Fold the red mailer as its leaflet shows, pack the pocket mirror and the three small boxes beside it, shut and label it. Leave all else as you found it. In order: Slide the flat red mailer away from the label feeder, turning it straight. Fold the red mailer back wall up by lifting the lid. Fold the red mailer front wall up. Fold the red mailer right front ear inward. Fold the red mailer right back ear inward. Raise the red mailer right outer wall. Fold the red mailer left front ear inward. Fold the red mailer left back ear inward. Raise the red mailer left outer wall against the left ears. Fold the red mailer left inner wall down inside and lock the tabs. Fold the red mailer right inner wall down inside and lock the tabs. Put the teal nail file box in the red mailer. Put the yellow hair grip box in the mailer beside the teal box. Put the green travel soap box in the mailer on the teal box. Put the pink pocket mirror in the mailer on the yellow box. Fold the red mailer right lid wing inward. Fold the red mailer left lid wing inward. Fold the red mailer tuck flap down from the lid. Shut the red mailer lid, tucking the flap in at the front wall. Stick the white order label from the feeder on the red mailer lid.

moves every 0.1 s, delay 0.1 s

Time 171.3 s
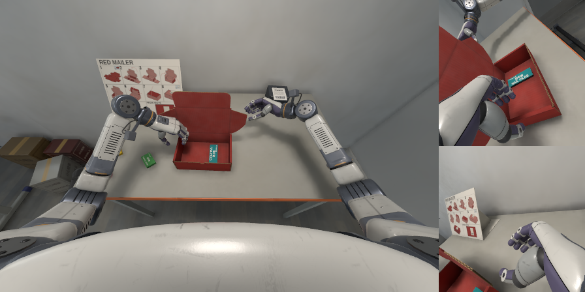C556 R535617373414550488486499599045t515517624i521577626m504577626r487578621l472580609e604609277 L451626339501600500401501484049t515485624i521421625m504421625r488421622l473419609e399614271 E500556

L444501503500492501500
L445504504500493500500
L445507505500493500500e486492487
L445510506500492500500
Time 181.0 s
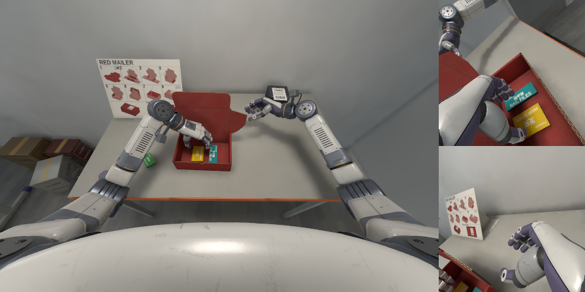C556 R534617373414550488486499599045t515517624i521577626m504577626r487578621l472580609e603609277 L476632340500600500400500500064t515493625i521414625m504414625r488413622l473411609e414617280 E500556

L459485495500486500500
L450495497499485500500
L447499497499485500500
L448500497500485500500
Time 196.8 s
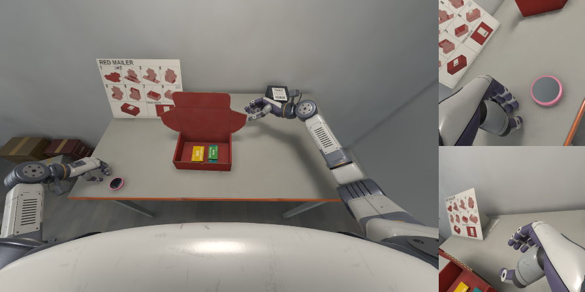C556 R535617373414550488486499599045t515517624i521577626m504577626r487578621l472580609e604609278 L373653313500600500450500414012t515472625i521444626m504445626r487443622l472440609e391614220 E500556

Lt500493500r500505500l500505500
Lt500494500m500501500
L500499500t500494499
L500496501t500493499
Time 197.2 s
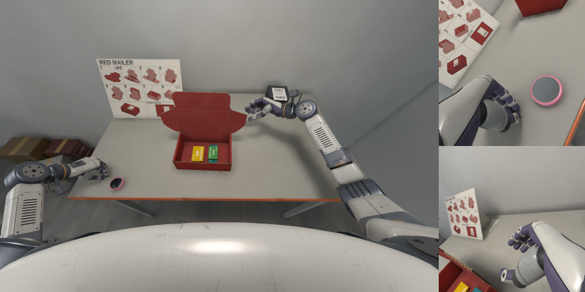C556 R535617373414550488486499599045t515517624i521577626m504577626r487578621l472580609e604609278 L373653313500600500450500414000t515464625i521449625m504449625r487449622l472446610e391615220 E500556

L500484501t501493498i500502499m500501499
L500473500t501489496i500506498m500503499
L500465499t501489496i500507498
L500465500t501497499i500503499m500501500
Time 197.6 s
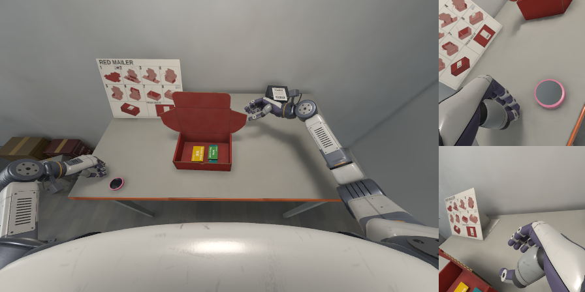C556 R535617373414550488486499599045t515517624i521577626m504577626r487578621l472580609e604609277 L373648313500600501450501413000t515459624i521449625m504450625r487449622l472447609e389613220 E500556

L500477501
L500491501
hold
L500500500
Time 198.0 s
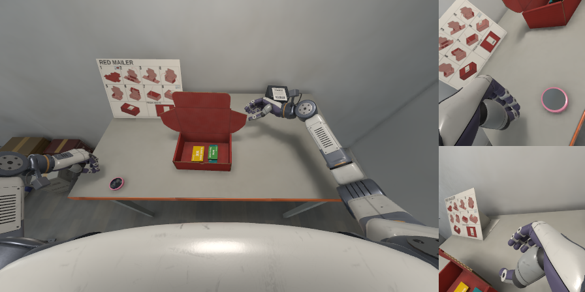C556 R535617373414550488486499599045t515517624i521577626m504577626r487578621l472580609e604609277 L373638313500600501450501413000t515459624i521449625m504451625r487449622l472447609e386611221 E500556

hold
L505500497t500501500i500499500m500496501r500496501l499497501
L514500492t500517502i501483503m499480503r499482503l497485503
L524500487t500534502i501468502m500463502r499465501l498468501
L531500483t500537500i499462499m501463499r500465499l500469498
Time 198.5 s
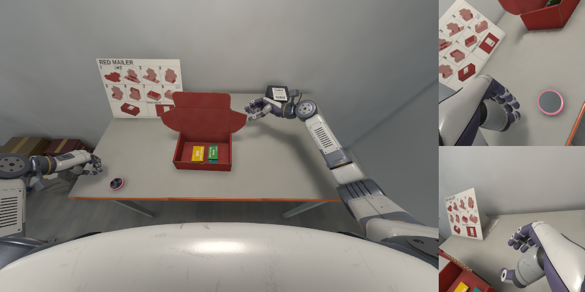C556 R535617373414550488486499599045t515517624i521577626m504577626r487578621l472580609e604609277 L375638312500600501450501414003t515463624i522445626m503445626r487443623l471442611e388611219 E500556

L532500483m501476498r501477498l503475495
L528500485i499487498m501489498r501488498l502488496
L519500490l501492497
L510500495
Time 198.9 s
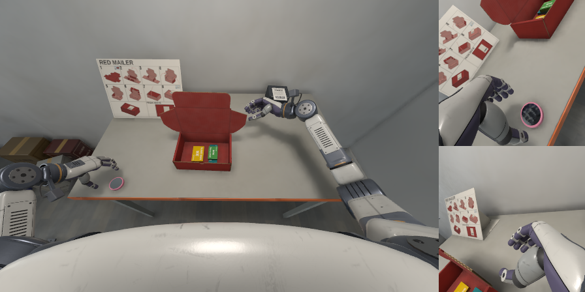C556 R535617373414550488486499599045t515517624i521577626m504577626r487578621l472580609e604609278 L387638305500600501450501413075t515498625i521408626m504408626r487409622l472409609e393614211 E500556

Ll500497499
hold
hold
L499512499r500501500
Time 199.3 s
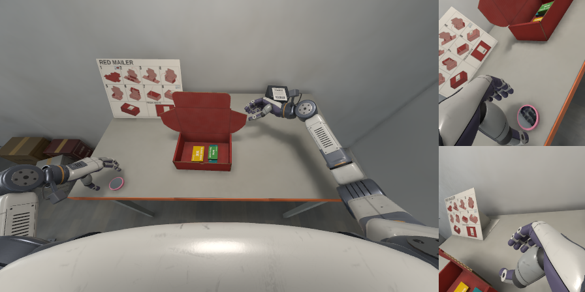C556 R535617373414550488486499599045t515517624i521577626m504577626r487578621l472580609e604609277 L390638304500600501450501413078t515500624i521407626m504407625r487406622l472405607e395614210 E500556

L499523499e511507498
L499530499l500501500
L500528500
L500525499
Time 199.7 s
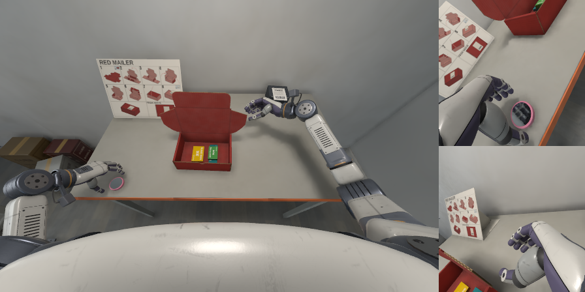C556 R535617373414550488486499599045t515517624i521577626m504577626r487578621l472580609e604609277 L390645304500600501450501413078t515500624i521407626m504407625r487407622l472405607e398616209 E500556

L500520499l500501501
L500512500
hold
Ll500499500
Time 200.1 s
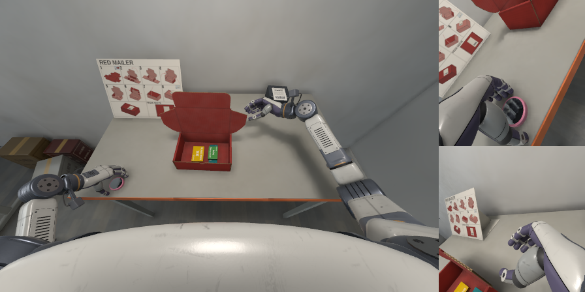C556 R535617373414550488486499599045t515517624i521577626m504577626r487578621l472580609e604609277 L390654304500600501450501414078t515500624i521407626m504407625r487407622l472407608e400618208 E500556

hold
Lm499500500
Lt500495500i500504500m499505500r500505500l500505502
Lm500505500
Li500504500m500505500r500505500l500505501
Lt500495500i500504500m500505500r500505500l500504500
Lt500495500i500504500m500505500r500505500l500503500
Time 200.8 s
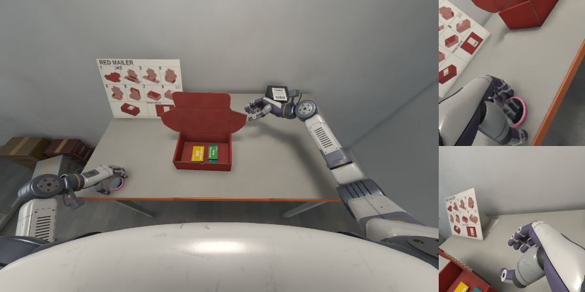C556 R535617373414550488486499599045t515517624i521577626m504577626r487578621l472580609e604609277 L390654304500600501450501413070t515496624i521411626m504412625r487412622l473412609e400618208 E500556

Lt500495500i500504500m500505500r500505500l500504500
Lt500495500i500504500m500505500r500505500l500505500
Lt500495500i500504500m500505500r500505500
Lt500495500i500504500m500505500r500505500l500504500
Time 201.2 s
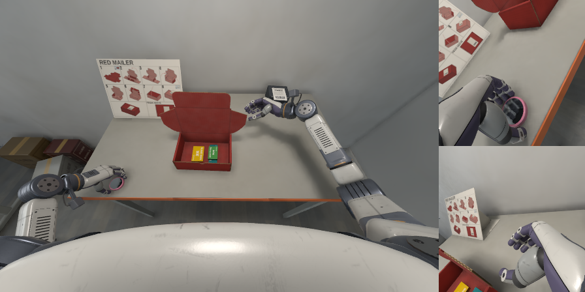C556 R535617373414550488486499599045t515517624i521577626m504577626r487578621l472580609e604609277 L390654304500600500450500414060t515492624i521415626m504418625r487418622l473417609e400618208 E500556

Lt500495500i500505500m500505500r500505500l500504500
Lt500495500i500505500m500505500r500505500l500504500
Lt501500500i500505500m500499500r500505500l499504500
Li500505500m500499500r500505500l499504500
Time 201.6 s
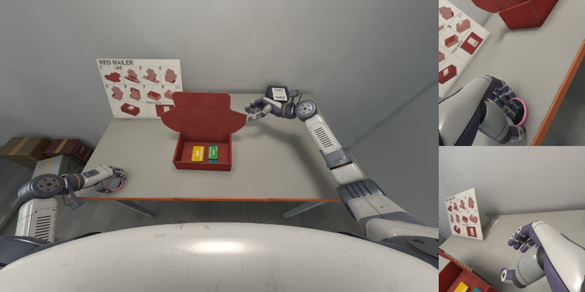C556 R535617373414550488486499599045t515517624i521577626m504577626r487578621l472580609e604609277 L390654304500600501450500414053t515489624i521420626m504422625r488423622l473422609e400618208 E500556

Lt500496500i500501500m500501500r500502500l500502500
Lt500489499i500504499m500504499
Lt500483498i500506499m500505499
L500500500t501482498i500508499m500505499
L500498500i500509499m500507499r500501500l500501500
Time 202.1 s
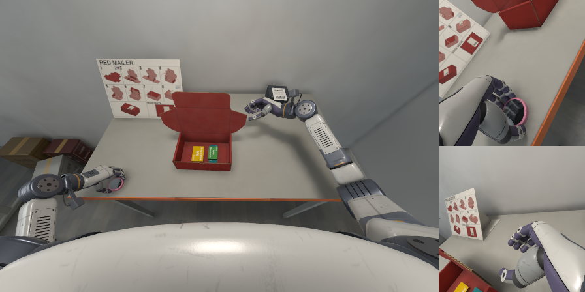C556 R535617373414550488486499599045t515517624i521577626m504577626r487578621l472580609e604609277 L390654304500600501450501413051t515488624i521422625m504422625r488428622l473426609e400618208 E500556

L500490500t501483498i500510499
L500478500
L500468500
L500463500
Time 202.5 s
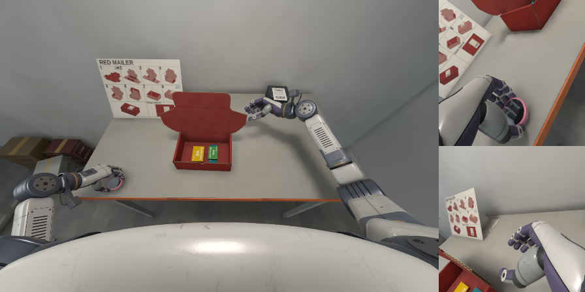C556 R535617373414550488486499599045t515517624i521577626m504577626r487578621l472580609e604609277 L390649303500600501450501414050t515487624i521422626m504422626r488429622l473426609e399617208 E500556

L500470500
L500485500
L500496500
hold
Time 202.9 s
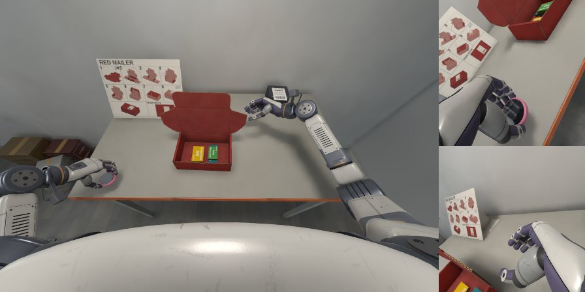C556 R535617373414550488486499599045t515517624i521577626m504577626r487578621l472580609e604609277 L390638304500600501450501413050t515487624i521422626m504422626r488429622l473426609e395614209 E500556

hold
L511496511
L523492523
L533488533e494506532
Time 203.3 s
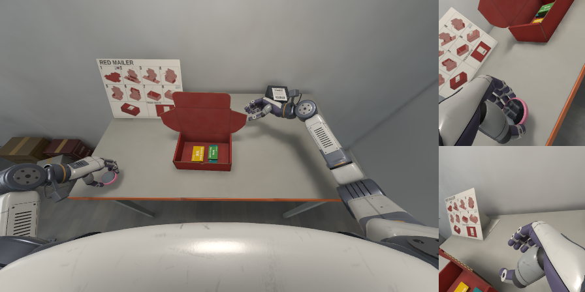C556 R535617373414550488486499599045t515517624i521577626m504577626r487578621l472580609e604609278 L392637306500600501450501413050t515487624i521422626m504422626r488429622l473426609e395614211 E500556

L537487536e495507537
L538487537500501500500e495505541
L538486537e496503544
L538486537
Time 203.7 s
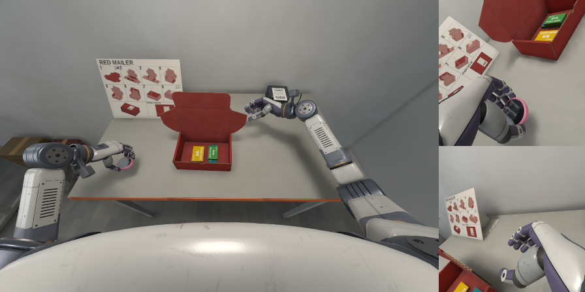C556 R535617373414550488486499599045t515517624i521577626m504577626r487578621l472580609e604609277 L407632320500600500449500414050t515487624i521422626m504422626r488429622l473426609e392616225 E500556

L539487536
L541489531
L544492524
L549495514500501499500e519510529
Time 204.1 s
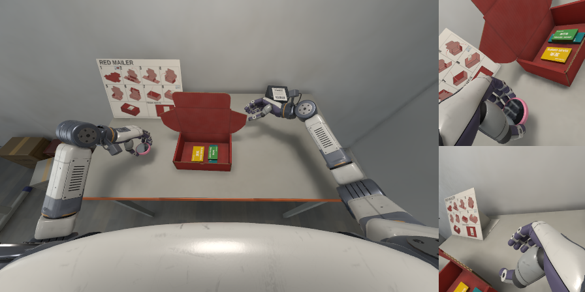C556 R535617373414550488486499599045t515517624i521577626m504577626r487578621l472580609e604609277 L423627334500600500449500414050t515487624i521422626m504422626r488429622l473426609e393618243 E500556

L553498506e524512523
L555500502e526513520
L554501502501501500500e526511519
L554501502e528510520
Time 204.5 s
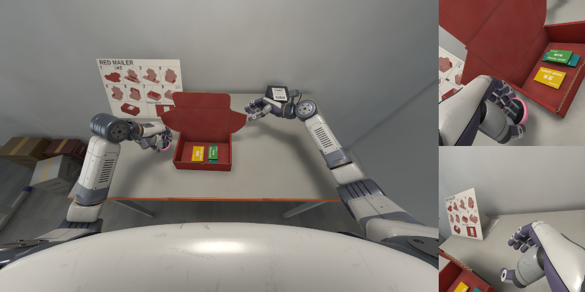C556 R535617373414550488486499599045t515517624i521577626m504577626r487578621l472580609e604609277 L445626337500600500448500414050t515487624i521422626m504422626r488429622l473426609e401622254 E500556

L554502502e531509519
L552506504
L548513505
L537525506500501500500
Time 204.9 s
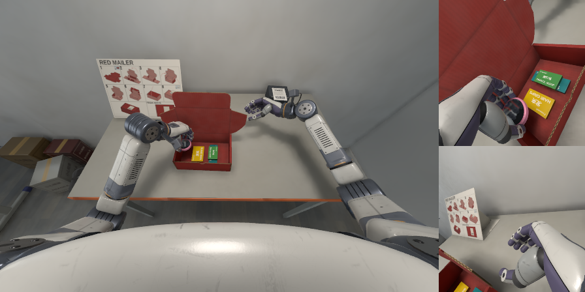C556 R535617373414550488486499599045t515517624i521577626m504577626r487578621l472580609e604609277 L466628339500600501448500415050t515487624i521422626m504422626r488429622l473426609e413626262 E500556

L525535506
L511540504
L503538501
L500529500
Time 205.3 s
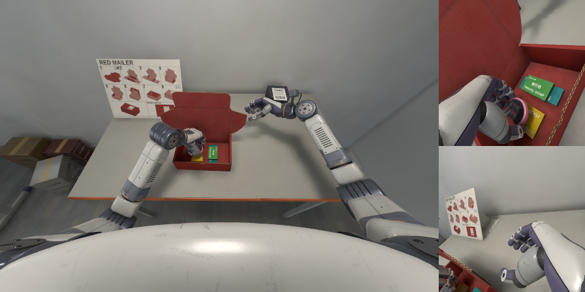C556 R535617373414550488486499599045t515517624i521577626m504577626r487578621l472580609e604609277 L475642341500600500447500415050t515487624i521422626m504422626r488429622l473426609e420628260 E500556

L500518500
L500508500
hold
hold
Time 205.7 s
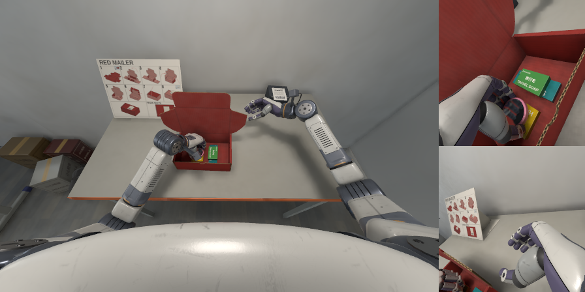C556 R535617373414550488486499599045t515517624i521577626m504577626r487578621l472580609e604609277 L475649341500600500447500415050t515487624i521422626m504422626r488429622l473426609e420629256 E500556

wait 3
Lt500492499i499505499m501504499
Lt500501500i500501500m500501500
Lt500502500i500498500m500498500r500498500l500498500
Lt500503500i500495500m500495500r500495500l500495500
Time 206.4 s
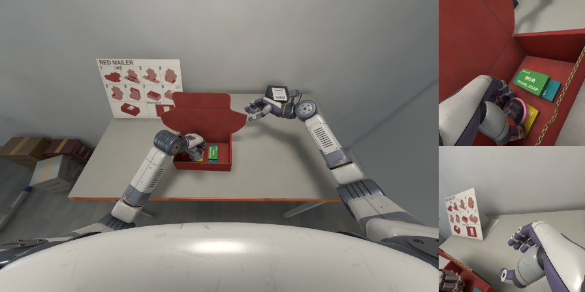C556 R535617373414550488486499599045t515517624i521577626m504577626r487578621l472580609e604609277 L475649341500600501447500415051t515488624i521422625m504422626r488429622l473426609e420630256 E500556

Lt500508500i500489500m500489500r500484500l500487500
Lt500507500l500487500
Lt500504500i500495500m500495500r500489500
hold
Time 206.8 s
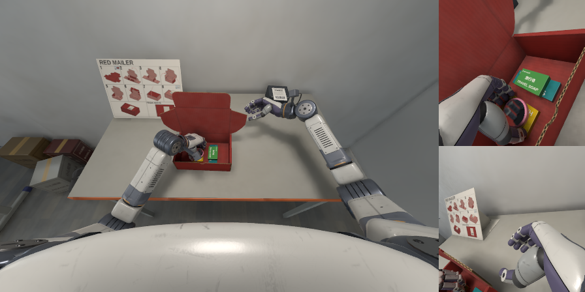C556 R535617373414550488486499599045t515517624i521577626m504577626r487578621l472580609e604609277 L475649341500600501447500415065t515494624i521414626m504414626r488418622l473417610e420629256 E500556

L500498500t500499500l500498499
L500494500
L501486500
L503476500l500501500
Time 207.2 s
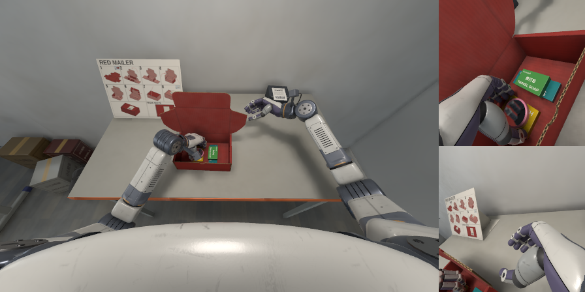C556 R535617373414550488486499599045t515517624i521577626m504577626r487578621l472580609e604609277 L475648341500600501447501415069t515495624i521412626m504411626r487412622l473410609e420629257 E500556

L506468500500501499500l500502501
L510464499501503499500
L512470496502507498500
L512481493504512496500l500498500
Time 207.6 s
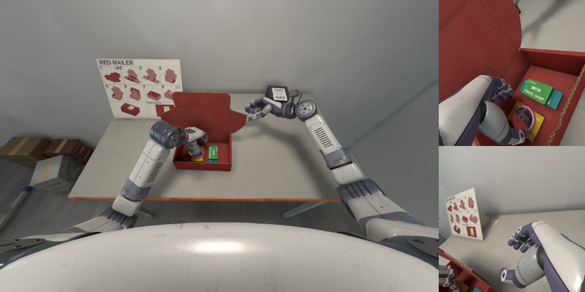C556 R535617373414550488486499599045t515517624i521577626m504577626r487578621l472580609e604609277 L477636341501600501446502416069t515495624i521412626m504411626r487412622l473411609e421628262 E500556

L510491491505516495500
L509495491506517494500e492500492
L509495491506517494500
L509495491506517494500
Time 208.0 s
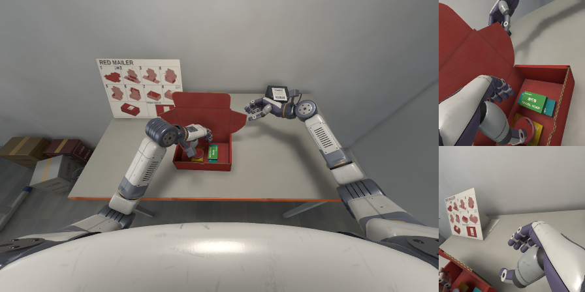C556 R535617373414550488486499599045t515517624i521577626m504577626r487578621l472580609e604609277 L482631338506600506433509427068t515495624i521412626m504411626r487412622l473411609e419627263 E500556

L511496491505517493500
L514498491504516492500
L516500491503515490500
L519502491503515489500
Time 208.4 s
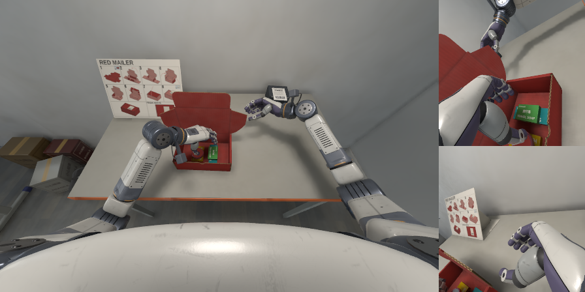C556 R535617373414550488486499599045t515517624i521577626m504577626r487578621l472580609e604609277 L487629334519597511417522448068t515495624i521412626m504411626r487412622l473411609e415627261 E500556

L520503491502515489500
L521503491502515489500
L521503491502515488500
L521503491502515488500
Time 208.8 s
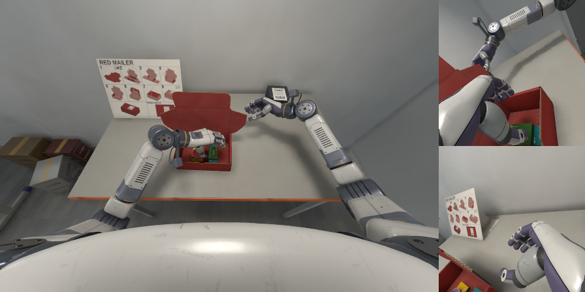C556 R535617373414550488486499599045t515517624i521577626m504577626r487578621l472580609e604609277 L496629330536593509413537468068t515495624i521412626m504411626r487412622l473411609e416627259 E500556

L519503492502514489500
L517503493502512491500
L513502495502509493500
hold
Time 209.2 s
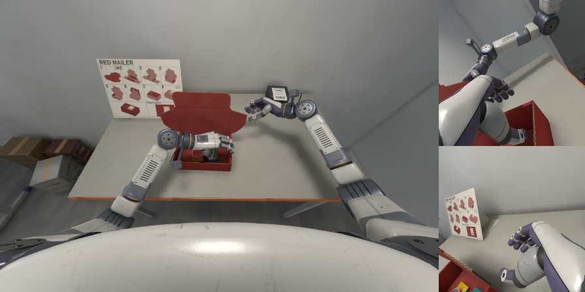C556 R535617373414550488486499599045t515517624i521577626m504577626r487578621l472580609e604609277 L503630327549587504414549484068t515495624i521412626m504411626r487412622l473411609e419628260 E500556

hold
hold
R489500500 Lt500494500i500505500m500506500r500505500l499503500
R478500500 Lt500488500i500511500m500512500r500511500l499510500
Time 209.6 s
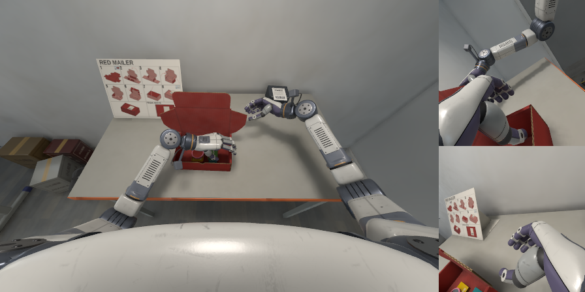C556 R535617373414550488486499599045t515517624i521577626m504577626r487578621l472580609e604609277 L506631326554584502416553490068t515495624i521412626m504411626r487412622l473411609e420629260 E500556

R477500499 Lt500488500i500511500m500512500r500512500
R484500499 Lt500489500i500511500r500511500
R493500500 Lt500497500i500505500m500506500r500505500
L501501500t500498500i500504500r500503500l500504500
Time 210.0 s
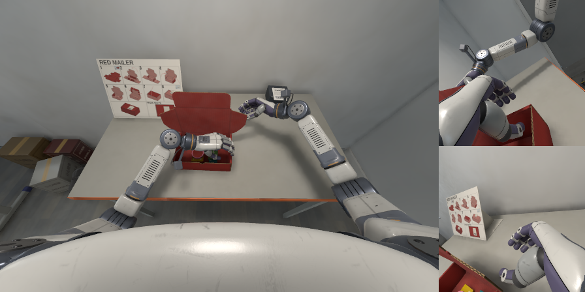C556 R527617373414550488486499599045t515517624i521577626m504577626r487578621l472580609e601610279 L506631326553584502416553490044t515483624i521424626m504424626r488424622l472421609e420629260 E500556

L501504500m500501500
L502509499t501494499i500505499m500502499
L502515499t500498500i500502500e505503494
L501519500500501500500t500499500i500499500m500501500e506504494
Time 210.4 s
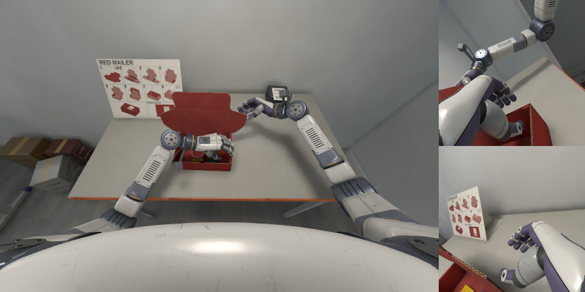C556 R526617373414550488486499599045t515517624i521577626m504577626r487578621l472580609e600611279 L506632326553585502416553490039t515481624i521427626m504427626r488427622l472425609e420629259 E500556

L501518500i500498500
R500500499 L501514500m500499500
R500500494 L501512500
R500501489 L501513500m500500501
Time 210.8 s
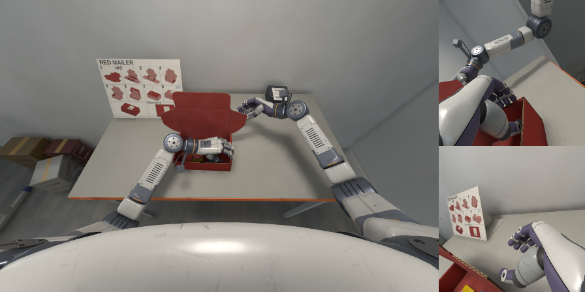C556 R526617373414550488486499599045t515517624i521577626m504577626r487578621l472580609e601611279 L507637326554584502416554491036t515479624i521428625m504427624r488427622l472425609e422630258 E500556

R501502482 Lm500502502
R501502477
R498503474 Lm500504502
R494504475499500501500t501499500 Li500502500m500505502
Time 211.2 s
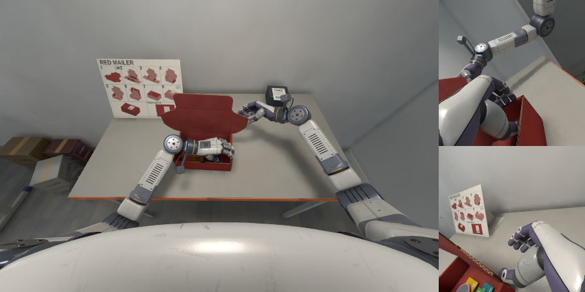C556 R526617366415551488486499599045t514517624i521577626m504577626r487578621l472580609e604612274 L507638326556583503417556491038t515479624i521426625m504424624r488427622l472425609e422630257 E500556

R489504477
R485504479t502495501 L502511500m500505503
R481503484t502494501 Lm500505503
R477501489t502492501 Li500501500
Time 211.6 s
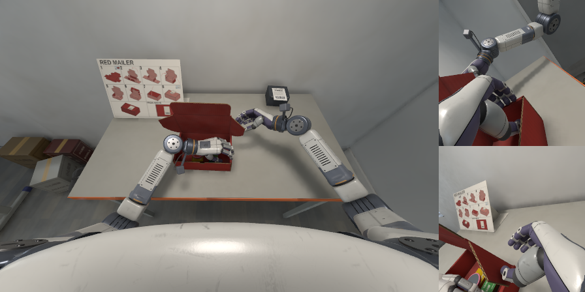C556 R523618356414550488486500599041t514521624i521577626m504577626r487578621l472580609e607613267 L507638327556583503417556491037t515479624i521428625m504426624r488427622l472425609e422630257 E500556

R474498497
R473497505t503493500 Li500499500
R477497511 Li500499500
R482498512
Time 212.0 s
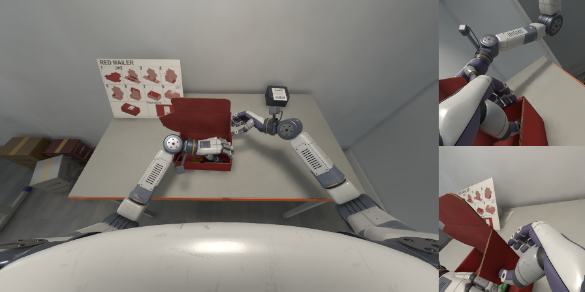C556 R513618354414550488486500599048t515514625i521577626m504577626r487578621l472580609e602616269 L507638327556583504418556491036t515479624i521428625m504427625r488427622l472425609e422630258 E500556

R490499509t502500500 Lm499504502
hold
Rt502502500
Rt502503500
